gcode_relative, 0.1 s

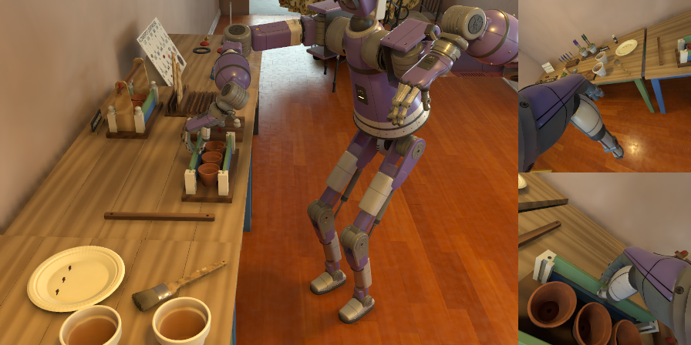R 621 -130 904, 9 -5 -99, 81 -57 11, 3, tips 16 40 124, 22 58 124, 4 58 123, -12 63 121. L 342 442 1192, 0 0 -100, -100 0 0, 96, tips 15 12 123, 21 -106 124, 4 -106 125, -13 -107 122. Base. Camera 1213 1106 1663, -48 -70 -53, -83 55 1

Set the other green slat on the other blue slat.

T1 G91 G1 X-0.7 Y0.1 Z-6.3 A0.0 B0.0 C0.0 S0.0
